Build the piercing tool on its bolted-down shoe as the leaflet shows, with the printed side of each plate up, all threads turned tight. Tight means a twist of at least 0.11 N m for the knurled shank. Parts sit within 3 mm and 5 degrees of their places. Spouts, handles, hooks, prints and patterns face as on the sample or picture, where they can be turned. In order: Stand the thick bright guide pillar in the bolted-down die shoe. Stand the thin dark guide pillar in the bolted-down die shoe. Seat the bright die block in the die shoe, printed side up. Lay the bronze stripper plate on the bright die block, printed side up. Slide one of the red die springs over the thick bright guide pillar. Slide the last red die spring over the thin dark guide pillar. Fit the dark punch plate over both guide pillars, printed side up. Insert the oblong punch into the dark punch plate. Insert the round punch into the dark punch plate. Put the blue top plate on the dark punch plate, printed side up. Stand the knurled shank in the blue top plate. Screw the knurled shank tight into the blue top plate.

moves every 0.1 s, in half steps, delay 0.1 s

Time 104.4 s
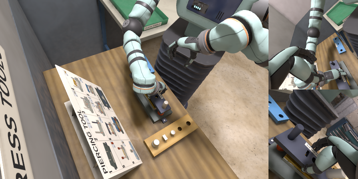C557 R539663350500600500588500548048t513509605i520570605m505570606e509619407 L548601348500600499574500433041t512487605i520434605m505434606e631573311

R506490501t500499500i500501500m500501500 Lt500494500i500505500
R503490501i500502500m500502500 Lt500496500i500505500m500505500
Rt499500500i500502500m500502500 Lt500497500i500505500m500504500
R501492502t499499500i500503500m500503500 Lt500501500i499500500m501500500
R500480504t500494499i500506500m500506500 Lt500496499i499502499m500501499
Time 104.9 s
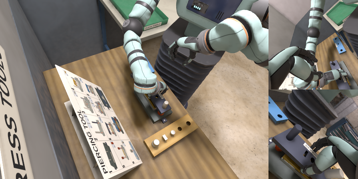C557 R540662350500600500588500548054t513505605i521572605m505572606e509618407 L548601348500600499574500433026t513480604i520441605m505441605e631573311

R499464506t500491499i499509500m500508499 Lt500499500i500502500m500502500
R496442509t500494500i499505500m500505499 Lt500498500i500501500m500501500
R491428520t500499500i500501500m500501499 Lt500494499i500503500m500503500
R482428542i500498500 Lt500499500i500501500m500501500
R471436563t500502500 Lt500498500i500501500m500501500
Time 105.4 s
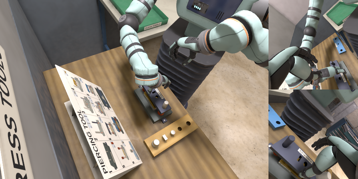C557 R539651351499600500588501548068t513498604i520579606m506579605e503613407 L548601348500600499574500433021t513477604i520443605m505443605e631573311

R465450576 Lt501494499i500503499m500503499
R463462583t500501500 L499498503500498500500t500501500i500499500m500500501
R461472584 L500510493500490500500t500503501m500499501
R462480578 L502528480500482500500i500498501
R469488567 L503546463500470500500
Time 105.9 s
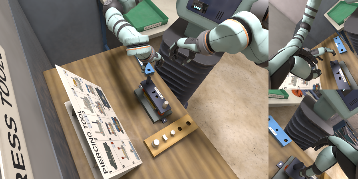C557 R530638371499600499588501548065t513500604i520578606m505578605e486608424 L548602347500600499576500435018t513475604i520444605m505444605e632574311

R478496554 L504560450500460500500
R486504535e491508534 L504570443500454500500
R493510519 L503574441500450500500
R498508508 L502574440498448501500
L500574441498450501500
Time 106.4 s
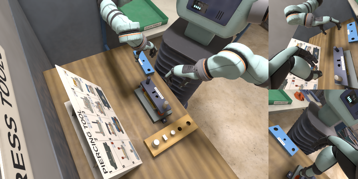C557 R524638383500600500588500548065t513501604i520578606m505578605e481608436 L548620333500600500595500469021t513478605i520444606m505444605e641582311

L500576441498450501500
L502576440498450501500
L501576442500450500500
L502576444500450500500
L502576447497454499500
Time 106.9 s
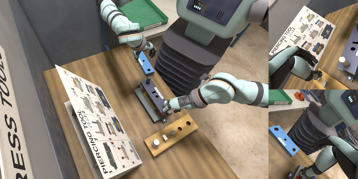C557 R524639384500600500588500548065t513501604i520578606m505578605e481608436 L548642316500600501599500516021t513478605i520444606m505444605e644592313

L499572451497458499500
L500562460498466501500
L501552471498474501500
L501538483498484501500
L500524493498492501500
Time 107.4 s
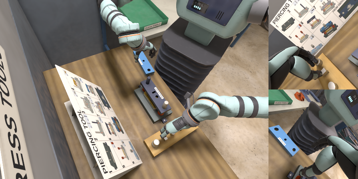C557 R524639384500600500588500548065t513501604i520578606m505578605e481608436 L548661304500600501587499550021t513478605i520444606m505444605e642604317

L502510499
hold
hold
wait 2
R499498503
R498500504
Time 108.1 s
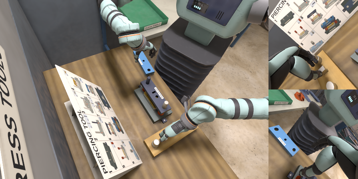C557 R524639384500600500588500548065t513501604i520578606m505578605e481608436 L548665303500600500585500553021t513478605i520444606m505444605e641606318

hold
hold
hold
L502512499
L502528499
L502528499
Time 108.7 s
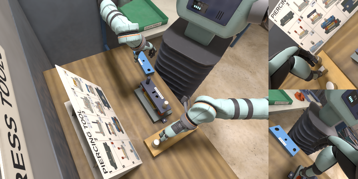C557 R524639384500600500588500548065t513501604i520578606m505578605e481608436 L548666302500600500585500552021t513478605i520444606m505444605e641607318

L503520501
L501508502
hold
hold
Lt500496500i500503500m500503500
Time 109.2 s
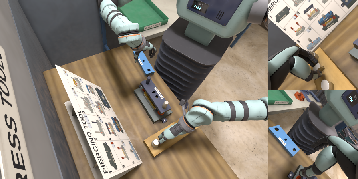C557 R524639384500600500588500548065t513501604i520578606m505578605e481608436 L548671302500600500585500553021t513478605i520444606m505444605e641610319

Lt500494500i500506500m500505500
Lt500494500m500505500
R502496503 L501498502t500495500i500506500m500505500
Lt500499500i500506500m500506500
Lt500495498i500502499m500502499
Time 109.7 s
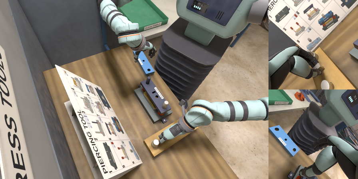C557 R524639384500600500588500548065t513501604i520578606m505578605e481608436 L548671302500600500585500553011t513473605i520450606m505449606e641610319

Lt501489496i499503498m500503498
Lt502483494i499504497m500504497
L501494502t501485495i499506498
L501484502i499507498m499507497
L501472502t501487496
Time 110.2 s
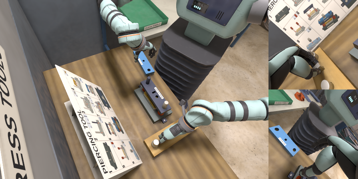C557 R524639384500600500588500548065t513501604i520578606m505578605e481608436 L548671302500600500585500553009t513471604i520449605m506449605e641610319

L501466502
L501464502
L501468502
L502478503
L501488502
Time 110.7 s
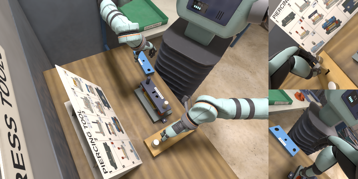C557 R524639384500600500588500548065t513501604i520578606m505578605e481608436 L548663302500600500585500553009t513471604i520450605m505450605e642606317

hold
L501496502
hold
L498496504
L485490514500512500500
L469484526499528498500
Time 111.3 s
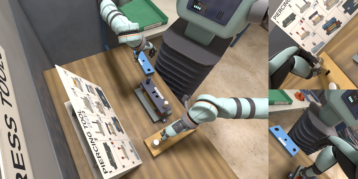C557 R524639384500600500588500548065t513501604i520578606m505578605e481608436 L548662303500600500586500551009t513471604i520450605m505450605e641605317

L451478543500544500500
L438470556500558500500
L438468563500566500500
L445466566501568502500
L458466569501570502500
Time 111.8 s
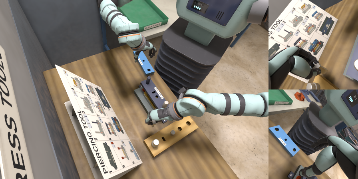C557 R524639384500600500588500548065t513501604i520578606m505578605e481608436 L533656316501600500600499504009t513471604i520450605m505450605e630601316

L469466571500570500500
L486466575500568500500
L505468579500568500500
L525470584500568500500
L540474586503566501500
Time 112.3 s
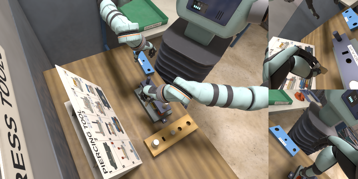C557 R523639384500600500588500548065t513501604i520578606m505578605e481608436 L528648336500600499581500441009t513471604i520450605m505450605e619598318

L543484575502560499500
L537498559500548500500
L525510539500530500500
L514516522502516499500
L508512509
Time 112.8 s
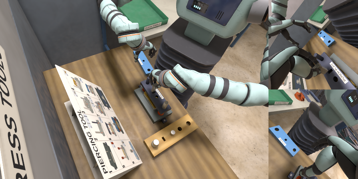C557 R524639384500600500588500548065t513501604i520578606m505578605e481608436 L537647352499600500549500413009t513471604i520450605m505450605e617600319

hold
hold
hold
Li498508497
hold
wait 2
